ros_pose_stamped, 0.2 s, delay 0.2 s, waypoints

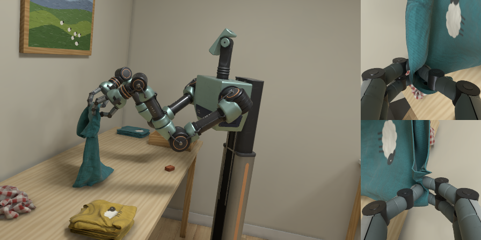R 685 -94 345, 65 36 -67, 72 -2 69, 0, tips 0 -6 143, 12 8 146, -12 8 146. L 684 112 347, 66 -33 -67, -72 -3 -69, 0, tips 0 5 142, 12 -8 145, -12 -8 145. Base. Camera 844 1579 646, -34 -92 -19, -94 32 12
right_pose: {position: {x: 0.6853, y: -0.0941, z: 0.3447}, orientation: {x: 0.602, y: 0.686, z: 0.384, w: 0.137}}
right_gripper: {position: 0.0000}
right_thumb: {thumb_x: 0.0000, thumb_y: -0.0055, thumb_z: 0.1428}
right_index: {index_x: 0.0115, index_y: 0.0077, index_z: 0.1456}
right_middle: {middle_x: -0.0115, middle_y: 0.0082, middle_z: 0.1456}
left_pose: {position: {x: 0.6843, y: 0.1121, z: 0.3470}, orientation: {x: -0.611, y: 0.680, z: -0.378, w: 0.148}}
left_gripper: {position: 0.0000}
left_thumb: {thumb_x: 0.0000, thumb_y: 0.0049, thumb_z: 0.1418}
left_index: {index_x: 0.0115, index_y: -0.0077, index_z: 0.1448}
left_middle: {middle_x: -0.0115, middle_y: -0.0079, middle_z: 0.1447}
base: {forward: 0.0000, left: 0.0000, turn_left: 0.000}

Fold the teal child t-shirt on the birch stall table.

right_pose: {position: {x: 0.6975, y: -0.0978, z: 0.3757}, orientation: {x: 0.581, y: 0.681, z: 0.411, w: 0.170}}
right_thumb: {thumb_x: 0.0000, thumb_y: 0.0001, thumb_z: 0.1399}
right_index: {index_x: 0.0115, index_y: 0.0014, index_z: 0.1429}
right_middle: {middle_x: -0.0115, middle_y: 0.0015, middle_z: 0.1426}
left_pose: {position: {x: 0.6933, y: 0.1065, z: 0.3785}, orientation: {x: -0.588, y: 0.676, z: -0.406, w: 0.182}}
left_thumb: {thumb_x: 0.0000, thumb_y: -0.0116, thumb_z: 0.1326}
left_index: {index_x: 0.0115, index_y: 0.0082, index_z: 0.1367}
left_middle: {middle_x: -0.0115, middle_y: 0.0071, middle_z: 0.1376}
base: {forward: 0.0000, left: -0.0005, turn_left: 0.000}
